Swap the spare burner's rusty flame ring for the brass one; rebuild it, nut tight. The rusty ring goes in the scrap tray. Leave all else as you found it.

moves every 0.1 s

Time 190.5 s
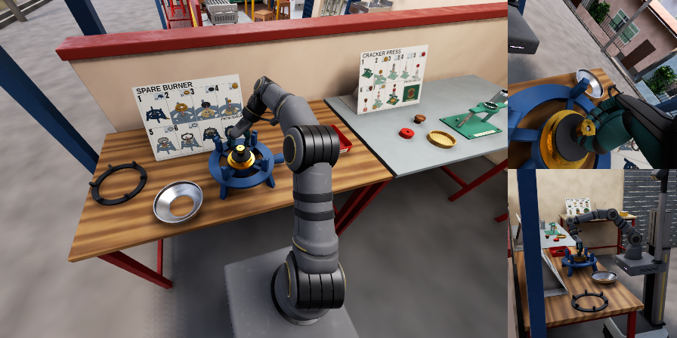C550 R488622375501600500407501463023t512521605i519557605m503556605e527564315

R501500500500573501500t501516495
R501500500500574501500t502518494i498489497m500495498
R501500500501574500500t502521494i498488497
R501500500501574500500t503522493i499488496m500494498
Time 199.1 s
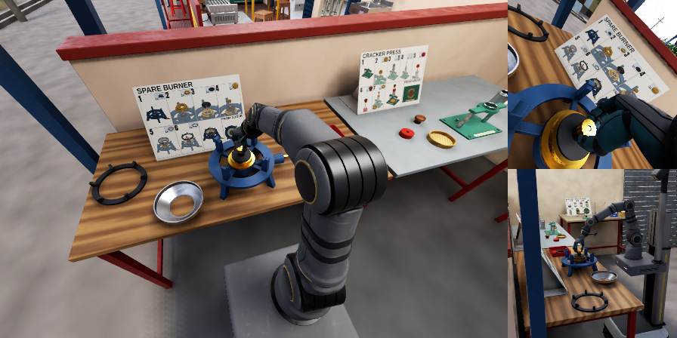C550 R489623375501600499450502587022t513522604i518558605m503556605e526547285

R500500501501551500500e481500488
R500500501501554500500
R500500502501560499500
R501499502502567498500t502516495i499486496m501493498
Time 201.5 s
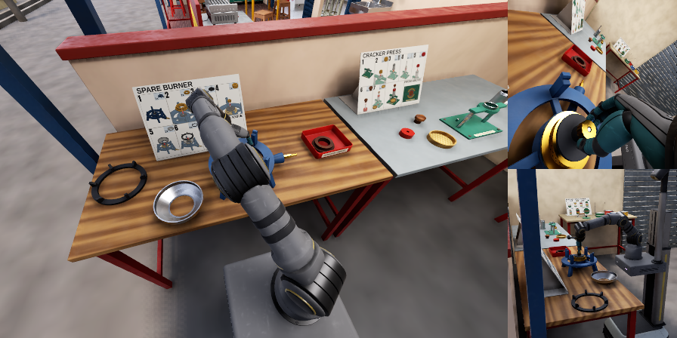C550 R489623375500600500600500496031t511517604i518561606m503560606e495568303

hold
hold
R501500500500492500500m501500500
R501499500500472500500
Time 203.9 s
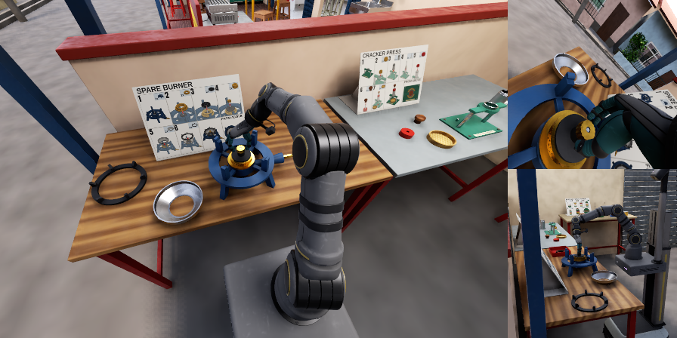C550 R488623375501600501402501482038t513514604i518564606m504564606e529558308

R503500501498434501500
R503501500498455500500
hold
hold
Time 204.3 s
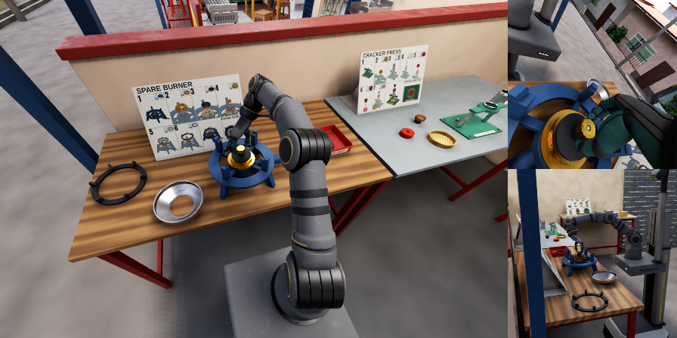C550 R489623375500600500427500432038t513514604i518564606m504564606e526571320

hold
R501499500500499500500
hold
hold
Rt500504500i500495500m500495500
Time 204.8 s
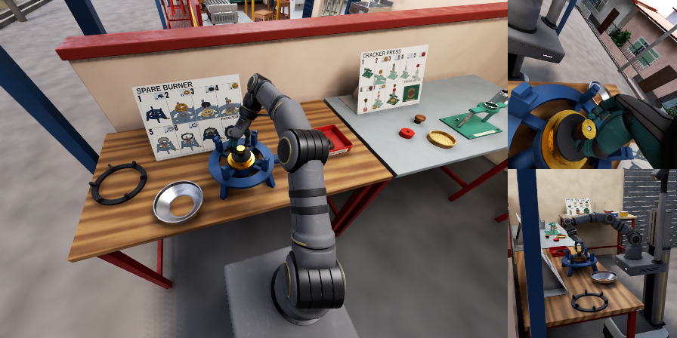C550 R489623375500600500429500430038t513514604i518564606m504564606e526572321

Rt500505500m500494500
Ri500494500m500494500
R500500500t500504500i500494500m500494500
Rt500504500i500496500m500494500
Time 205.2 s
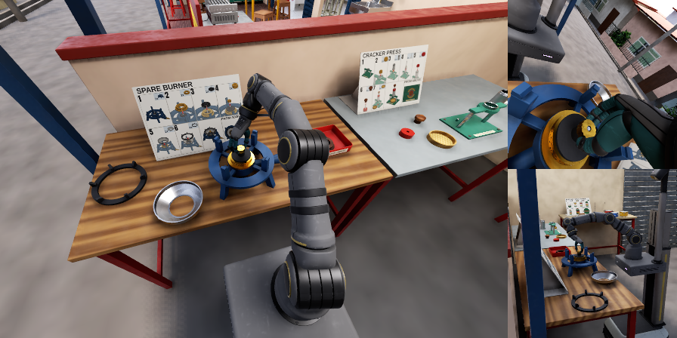C550 R489623375500600500429500430027t513519604i518559606m504558606e526572321

Rt500504500i500500499m500499499
Rt500505499i500495499m500497499
Rt501512497i499490498m500495498
Rt501519494i499485496m500492497
Ri499485495m500492497
R501500501500508500500t502520494i500484495m500491497
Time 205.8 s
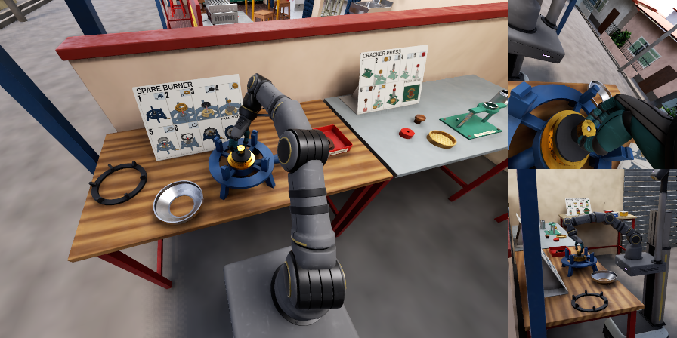C550 R489623375500600500429500430023t512521604i518557605m504556605e526572321

R500499501500528500500
R501499501500549500500
R501499501500564500500
R501500500500572501500t503519495i498486496m500494498
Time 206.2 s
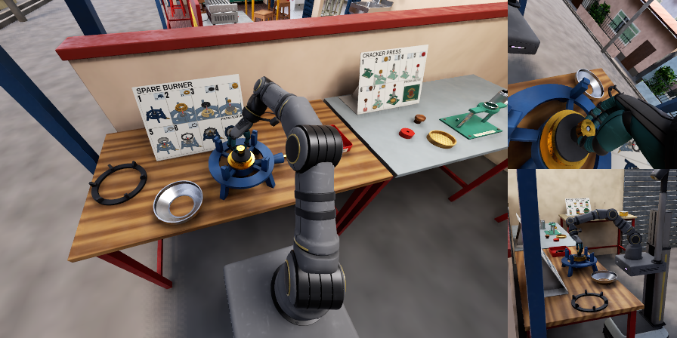C550 R488623375501600500408501462022t512521604i519556605m503555605e529563313

R501500500500574501500t503519494
R502500500500575501500t503521494
R502500500500575500500t503521493m501494498
R502500500501572500500
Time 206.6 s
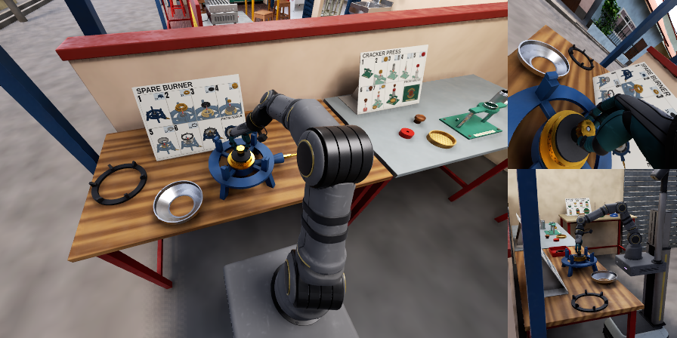C550 R488623376501600499408501539022t512521604i519556606m503555605e529551296

R501500500501565500500
R501500500501559500500
R500500500501554501500i498484495e485494476
R500500500501551501500
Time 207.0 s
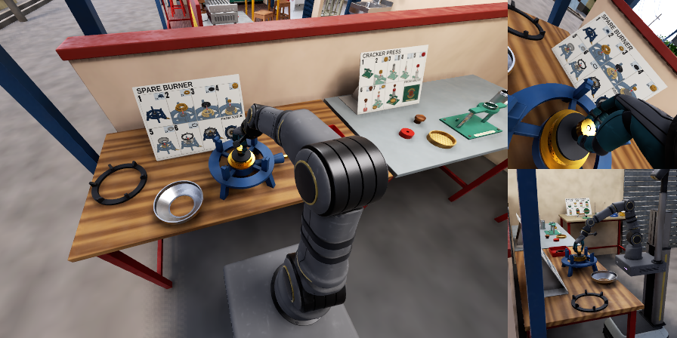C550 R489623375501600499453501588022t513522604i519557606m503555605e526547285

R499500500501550500500e480500489
R499500501501553500500
R500500501501560499500
R500499501501567498500e459511508
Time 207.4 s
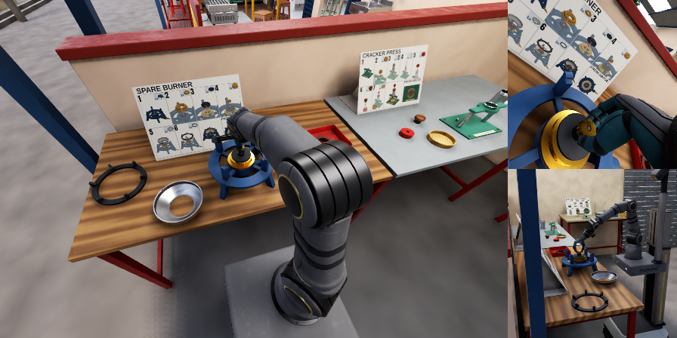C550 R489623375498600498506502600022t512522604i518557606m503556605e519547282

R500499502501572497500
R500499501501574497500
R500499501501575497500
R500499501501575498500
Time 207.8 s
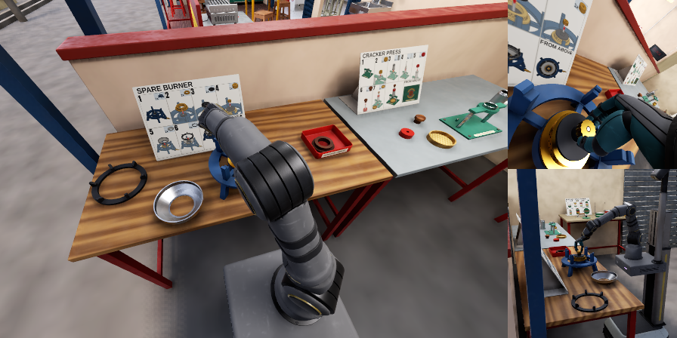C550 R489623376498600499574502567022t512520604i518556606m503555605e505553288

R500499501500574498500
R499500500500564498500
R499500500499543498500
Rt506521494i500487496
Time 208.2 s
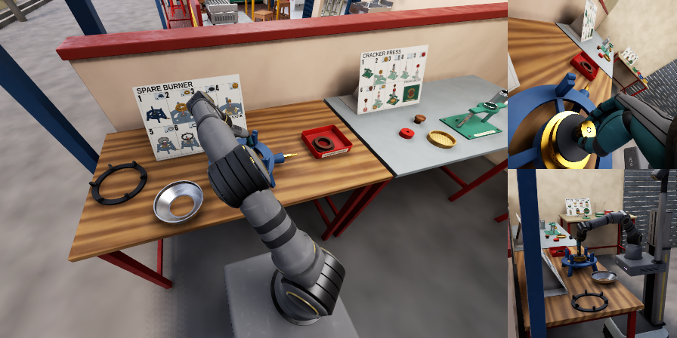C550 R489623375500600501600500504023t511520604i517555606m503555606e494566300

hold
hold
R500500501500501500500
Ri498485495
